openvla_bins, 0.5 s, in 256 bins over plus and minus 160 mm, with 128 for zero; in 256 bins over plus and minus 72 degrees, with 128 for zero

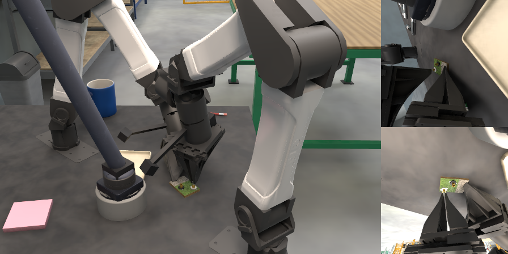R 7 109 792, 18 74 65, -81 -27 52, 4. L -38 110 829, 29 87 -40, -19 46 87, 0. Camera 505, -1 -88 -48

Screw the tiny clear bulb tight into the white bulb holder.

129 132 125 123 74 98 54 128 128 128 128 128 128 0
